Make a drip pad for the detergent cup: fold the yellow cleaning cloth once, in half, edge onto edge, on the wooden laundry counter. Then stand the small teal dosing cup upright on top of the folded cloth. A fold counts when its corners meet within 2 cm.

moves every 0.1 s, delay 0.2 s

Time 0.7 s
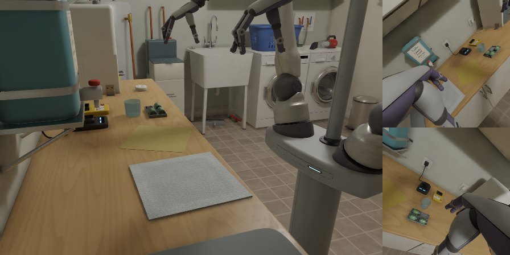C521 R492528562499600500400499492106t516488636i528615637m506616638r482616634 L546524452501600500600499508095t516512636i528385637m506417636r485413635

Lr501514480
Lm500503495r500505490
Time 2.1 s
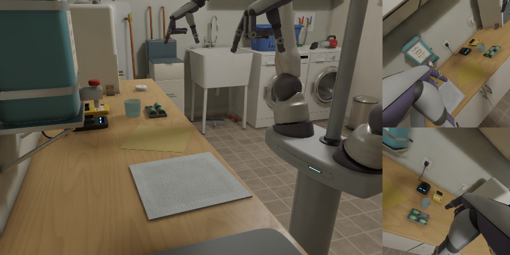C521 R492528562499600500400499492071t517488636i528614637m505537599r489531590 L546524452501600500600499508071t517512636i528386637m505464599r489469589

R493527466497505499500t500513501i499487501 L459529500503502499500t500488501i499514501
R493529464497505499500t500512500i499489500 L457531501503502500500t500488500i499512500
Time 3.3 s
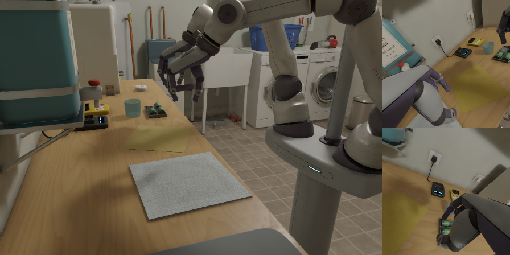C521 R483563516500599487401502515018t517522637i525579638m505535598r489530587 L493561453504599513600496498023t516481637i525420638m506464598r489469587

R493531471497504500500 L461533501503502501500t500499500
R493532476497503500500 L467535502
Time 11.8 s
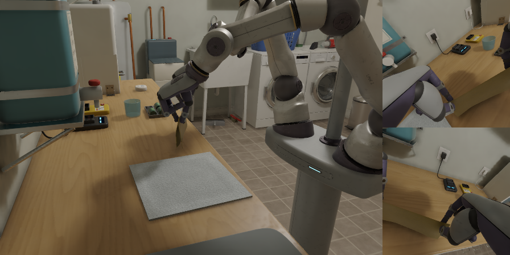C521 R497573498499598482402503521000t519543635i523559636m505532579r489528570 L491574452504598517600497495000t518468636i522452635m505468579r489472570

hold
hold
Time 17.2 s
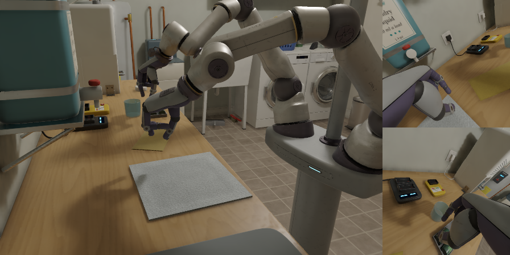C521 R460574527494599491428501570006t516531637i524571638m506537599r489531588 L483576430488598518599513498006t517469637i524429638m505464599r489469588

R484497513500513501500 L525491475
R486498510500511501500 L523492477
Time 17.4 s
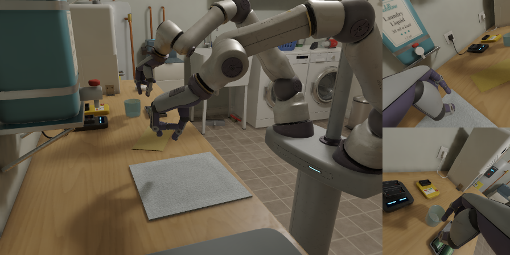C521 R455572531492599493440501580006t516531637i524571638m505537599r489531588 L490574423488598518599513498006t517469637i524429638m506464599r489469588

R487498508500510502500 L522493479
R488499507500509502500 L518494483
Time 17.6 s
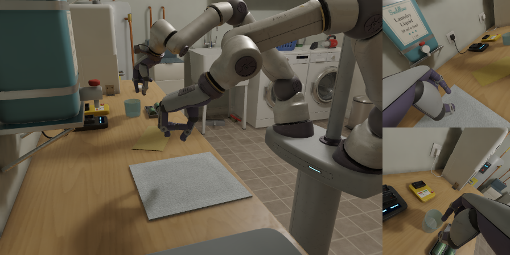C521 R452572533490599493447501585006t516531637i524571638m505537599r489531588 L495572418488598518599512498006t517469637i524429638m506464599r489469588

R492499505500505501500 L511497490
hold
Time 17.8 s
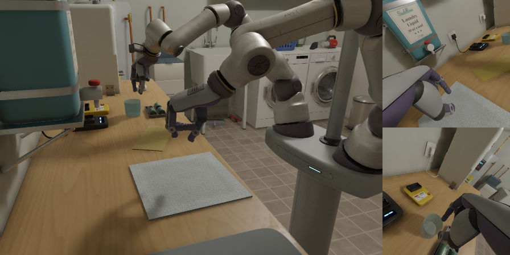C521 R450572535489599493453500588006t516531637i524571638m506537599r489531588 L500570414488598518599512498006t517469637i524429638m505464599r489469588

hold
hold
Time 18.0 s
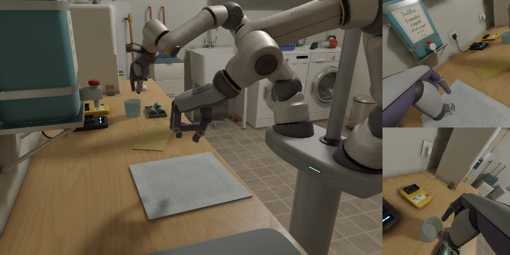C521 R449571536488599494455500589006t516531637i524571638m505537599r489531588 L501570413488598518599512498006t517469637i524429638m505464599r489469588

hold
hold
Rt500495501i501506502m500502504
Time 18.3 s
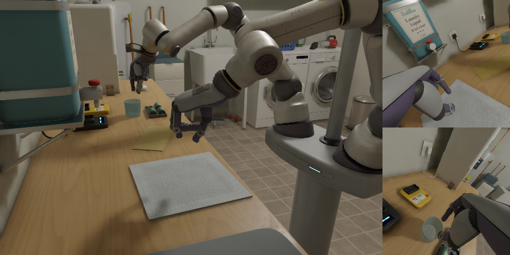C521 R449571536488599494454500589006t516531637i524571638m506537599r489531588 L501570413489598518599512498006t517469637i524429638m505464599r489469588

Rt500482503i502521504m500513517
Rt500468502i503530502m500539534
Rt501466498i503535497m500568533
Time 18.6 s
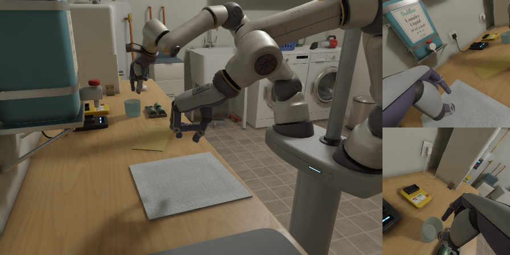C521 R449571536488599494454500589012t516528637i525575639m506538601r489531588 L500570413489598518599512498006t517469637i524429638m505464599r489469588

Rt500474496m500561519
hold
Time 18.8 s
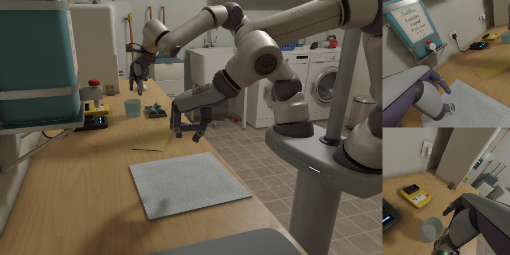C521 R449571536488599494454500589072t516501639i527603640m505576634r489531588 L500570413489598518599512498006t517469637i524429638m506464599r489469588

Ri500504499m500516500
Rm500506500
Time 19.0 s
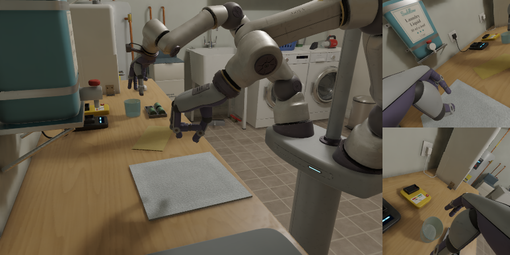C521 R449571536488599494454500589106t516489636i528614638m505610638r489531588 L500570413489598518599512498006t517469637i524429638m506464599r489469588

hold
R499502499t500502501i500498501m500498500
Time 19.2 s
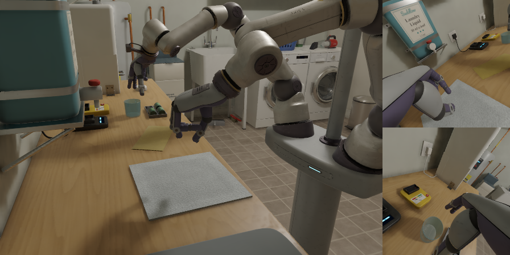C521 R449571536488599494454500589106t516488636i528615637m505615638r489531588 L500570413489598518599512498006t517469637i524429638m506464599r489469588

R494513498t500508502i499492501m500492500
R489524498t500512501i499489500m500489499
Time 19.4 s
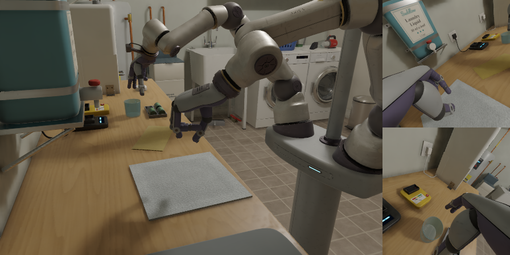C521 R449571536488599494454500589106t516488636i528615637m506615638r489531588 L500570413489598518599512498006t517469637i524429638m505464599r489469588

R489528499500501500500t500509501i499492500m500497500
R493526498t501503501i500501500m500501500r500500499
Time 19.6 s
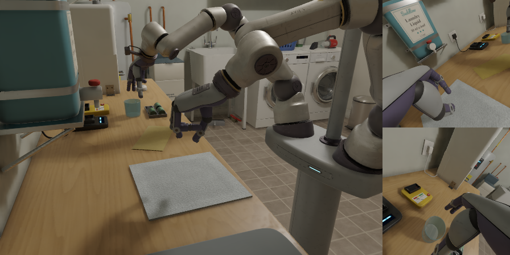C521 R446577535488599494454500589097t516494637i528607638m505608638r489531588 L500570413489598518599512498006t517469637i524429638m505464599r489469588

R496523498t501494500i500499500m500497500r500500501
R498520499t500498499i500497500r500500501
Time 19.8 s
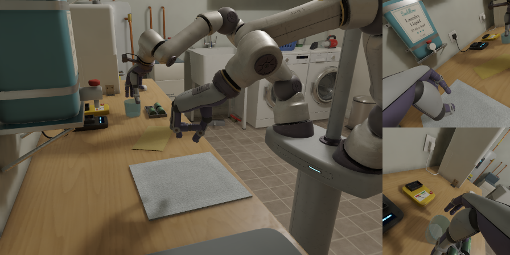C521 R445583535488599494455500589092t516499638i527605638m505608638r489531588 L500570413489598518599512498006t517469637i524429638m505464599r489469588

R499512500m500495500
hold
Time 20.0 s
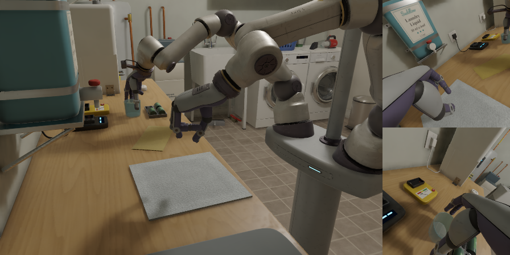C521 R444586534488599494455500589094t517495638i527605638m505606638r489531588 L500570413489598518599512498006t517469637i524429638m505464599r489469588

Rt500502499
Rt500503500
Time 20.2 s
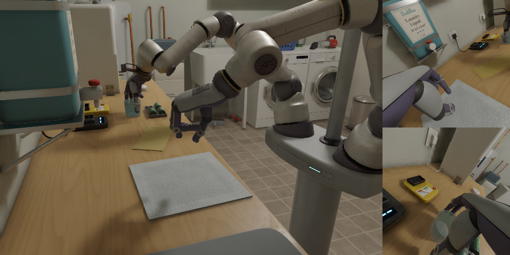C521 R444588534488599494455500589089t517497637i527602638m505603638r489530588 L500570413489598518599512498006t517469637i524429638m505464599r489469588

Rt500501500m500499500
Rt500506501i500496500m500495500r500499497
Rt500502500i500498500m500498500r500501500
Rt500507500i499494500m500493500r500501500
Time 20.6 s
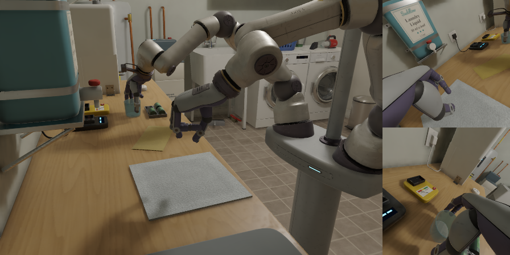C521 R444588534488599494455500589087t517499637i527602638m505602638r489530588 L500570413489598518599512498006t517469637i524429638m506464599r489469588

Rt500509500i499490500m500489500
Rt500510500i499490500m500488500
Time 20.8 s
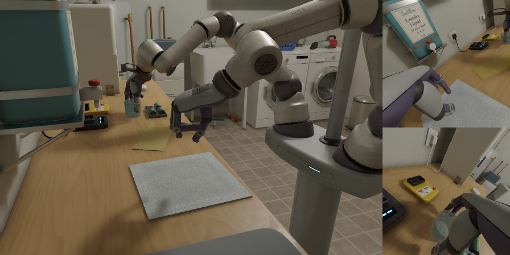C521 R444588534488599494455500589081t517502637i527600638m505600638r489531587 L500570413489598518599512498006t517469637i524429638m505464599r489469588

Rt500509500i499490500m500490500
Rt500508500i500496500
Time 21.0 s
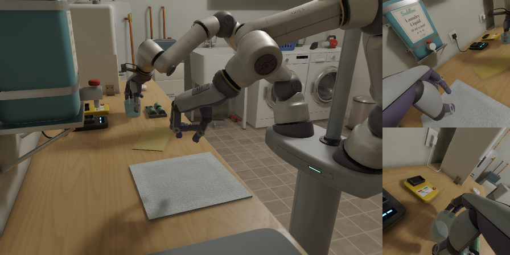C521 R444588534488599494455500589068t517508637i526593638m506592638r489531588 L500570413489598518599512498006t517469637i524429638m506464599r489469588

Rt500501500i500495500m500499500
Ri500499499m500498499r500499499
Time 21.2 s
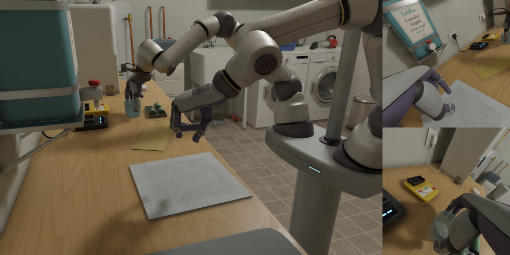C521 R444588534488599494455500589059t517512637i526589638m505587638r489531588 L500570413489598518599512498006t517469637i524429638m506464599r489469588

Rt500505499i500497499m500496498r500498496
Rt500509499i500497500m500495499r500498495
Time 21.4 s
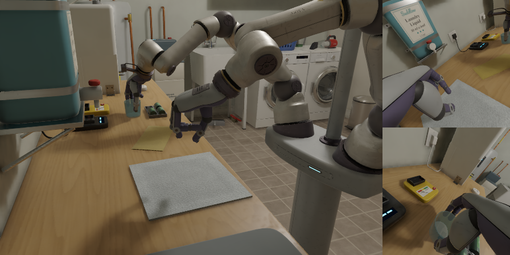C521 R444588534488599494455500589057t517513637i526587638m506586638r489531588 L500570413489598518599512498006t517469637i524429638m505464599r489469588

Ri500497500r500499495
Rt500511499i500494500m500493499r500499495
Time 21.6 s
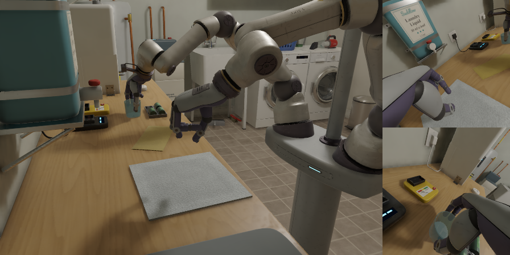C521 R444588534488599494455500589057t517513637i526586638m506585637r489530585 L500570413489598518599512498006t517469637i524429638m506464599r489469588

Ri499493499m500492499r500499495
Rr500499495
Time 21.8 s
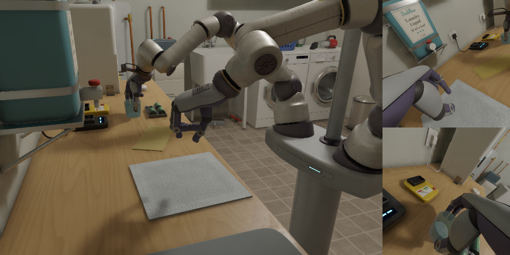C521 R444588534488599494455500589056t517514637i526586638m506585638r489529582 L500570413489598518599512498006t517469637i524429638m505464599r489469588

R501496498r500499495
R505481492r500499495
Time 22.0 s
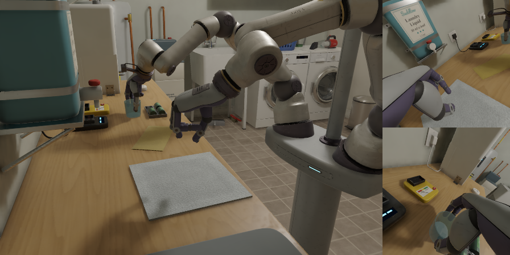C521 R444588534488599494455500589055t517513637i526585638m505584638r489528579 L500570413489598518599512498006t517469637i524429638m505464599r489469588

R510468484t501511499r500500495
R514470473
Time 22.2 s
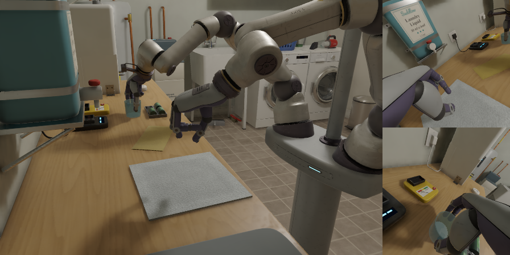C521 R444587534488599494455500589055t516513637i526585638m505584638r489528576 L500570413489598518599512498006t517469637i524429638m506464599r489469588

R517477464
R520487459
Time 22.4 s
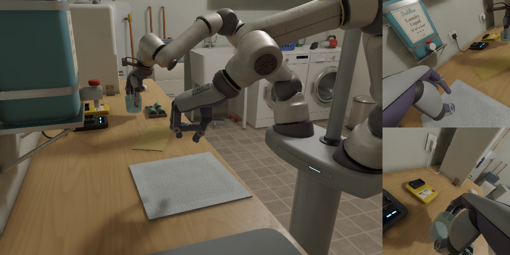C521 R447579529488599494455500589055t517513637i526585638m505584638r489528573 L500570413489598518599512498006t517469637i524429638m506464599r489469588

R520495459
R521499458r500500499
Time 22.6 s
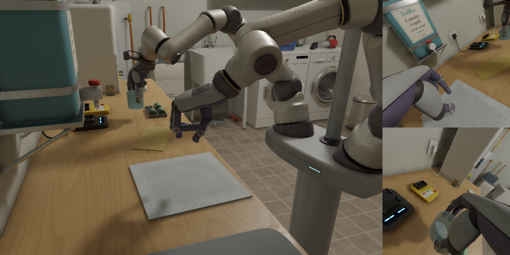C521 R451575521488599494455500589055t517513637i526585638m506584638r489528572 L500570413489598518599512498006t517469637i524429638m505464599r489469588

R522499457
R522500457
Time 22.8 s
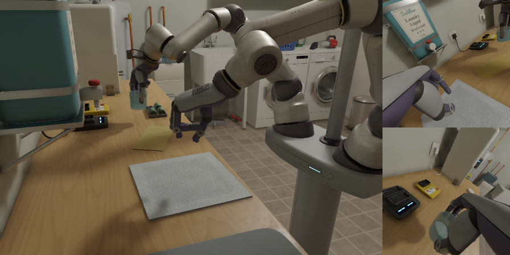C521 R455574512488599494455500589055t517513637i526585638m506584638r489528572 L500570413489598518599512498006t517469637i524429638m505464599r489469588

R521500458
R521501459
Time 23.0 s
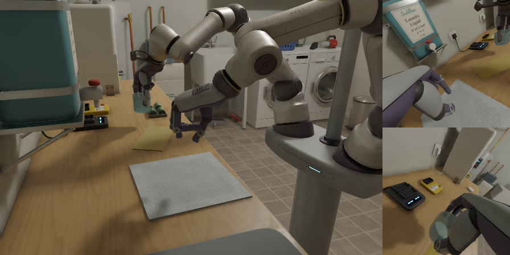C521 R460574502488599494455500589055t517513637i526585638m506584638r489528571 L500570413489598518599512498006t517469637i524429638m505464599r489469588

R521504459
R518511465
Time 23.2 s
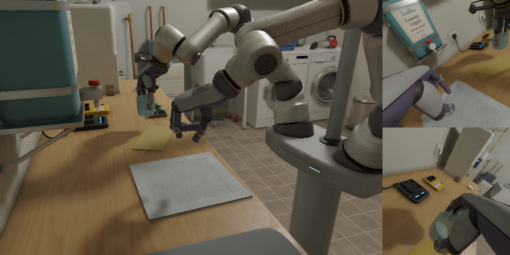C521 R464574495488599494455500589055t517513637i526585638m506584638r489528571 L500570413489598518599512498006t517469637i524429638m505464599r489469588

R514518473
R509520482
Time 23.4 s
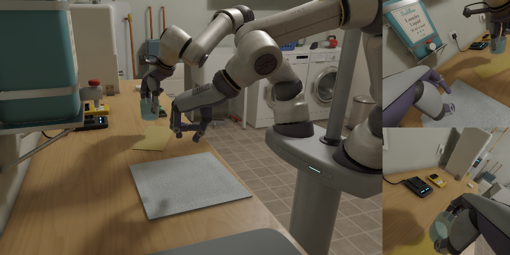C521 R470575484488599494455500589055t517513637i526585638m505584638r489528571 L500570413489598518599512498006t517469637i524429638m506464599r489469588

R506520489
R503517496
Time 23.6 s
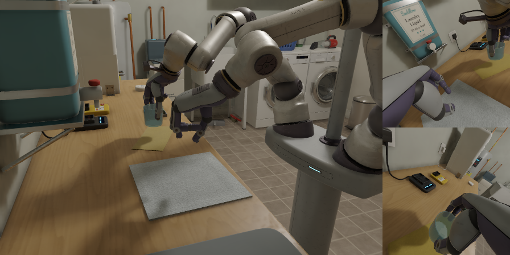C521 R472579479488599494455500589055t517513637i526585638m506584638r489528571 L500570413489598518599512498006t517469637i524429638m505464599r489469588

R501513499
R500509500
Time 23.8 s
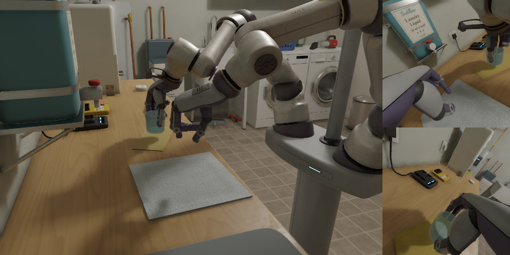C521 R473583477488599494455500589055t517513637i526585638m505584638r489528571 L500570413489598518599512498006t517469637i524429638m506464599r489469588

R499506500
R499503500
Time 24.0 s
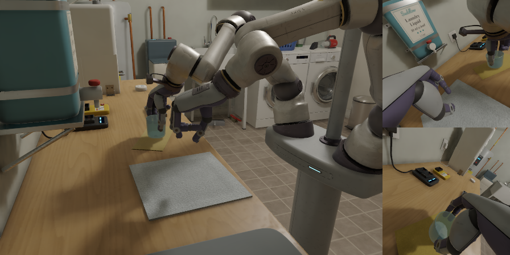C521 R473586477488599494455500589055t517513637i526585638m506584638r489528571 L500570413489598518599512498006t517469637i524429638m506464599r489469588

R500501500
hold
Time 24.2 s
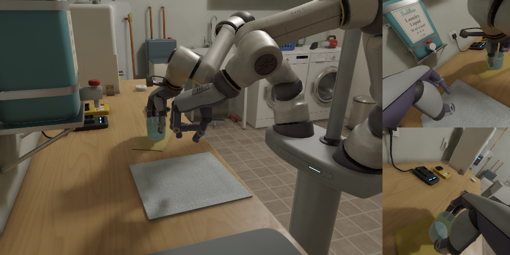C521 R473587477488599494455500589055t517513637i526585638m505584638r489528571 L500570413489598518599512498006t517469637i524429638m505464599r489469588

R500500500
hold
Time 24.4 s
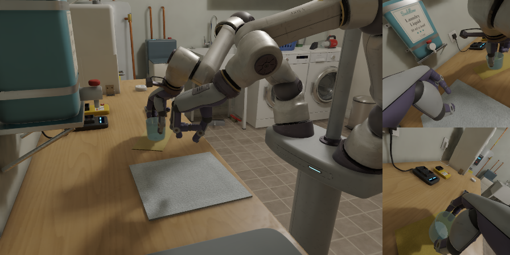C521 R473587477488599493455500589055t517513637i526585638m506584638r489528571 L500570413489598518599512498006t517469637i524429638m506464599r489469588

Rt499512499i500495500
Rt499508500i500497500m500496499
Rt500502500i500499500m500499500
Rt501499500i500501500m500501500
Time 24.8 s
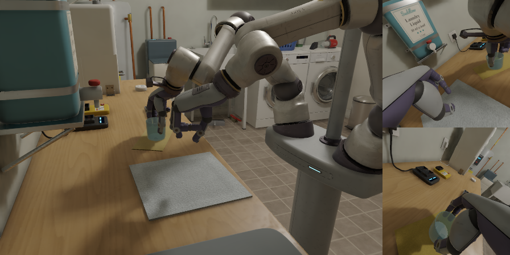C521 R473587477488599493455500589055t517513637i526585638m505584638r489528571 L500570413489598518599512498006t517469637i524429638m506464599r489469588

Rt501499500m500501500
Rt500498500i500502500m500502500
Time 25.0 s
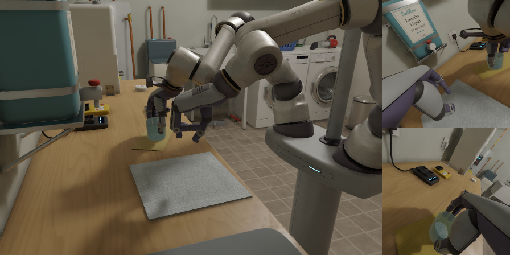C521 R473587477488599493455500589056t516512637i526585638m505584638r489528571 L500570413489598518599512498006t517469637i524429638m505464599r489469588

Rt500498500i500503500m500503500
Rt500495500i501507500m500508500r500500504
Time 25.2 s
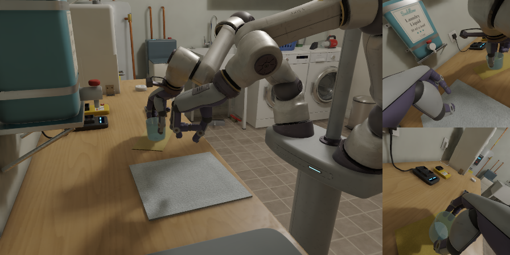C521 R473587477488599493455500589059t517511637i526586638m506586638r489528571 L500570413489598518599512498006t517469637i524429638m505464599r489469588

Rt500490500i501512500m500513500r500501510
Rt500490500i501512500m500513500r500501512
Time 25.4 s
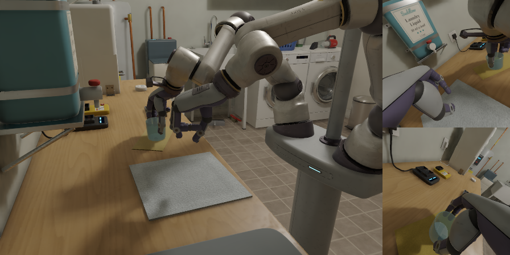C521 R473587477488599493455500589061t517510637i526588638m506587638r489528571 L500570413489598518599512498006t517469637i524429638m505464599r489469588

Rt500495500i501508500r500502510
Rr500502507
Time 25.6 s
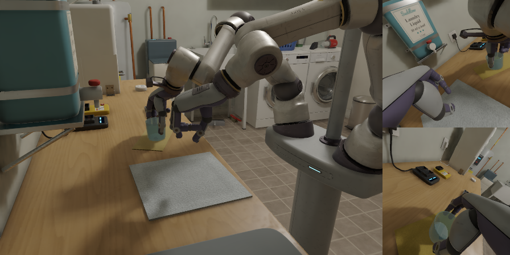C521 R473587477488599493455500589072t517505637i526594638m505594638r489528575 L500570413489598518599512498006t517469637i524429638m505464599r489469588

Rr500501505
Rr500501503
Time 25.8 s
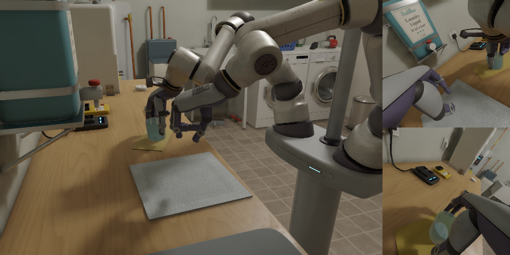C521 R473587477488599493455500589084t517500637i527601638m506601638r489529583 L500570413489598518599512498006t517469637i524429638m506464599r489469588

hold
hold
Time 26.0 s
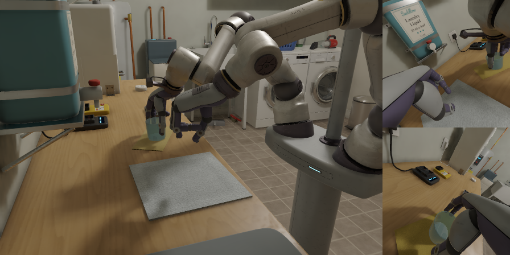C521 R473587477488599493455500589085t517500637i527602638m506602638r489531588 L500570413489598518599512498006t517469637i524429638m505464599r489469588

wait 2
R500498500
R501492501
R502479501
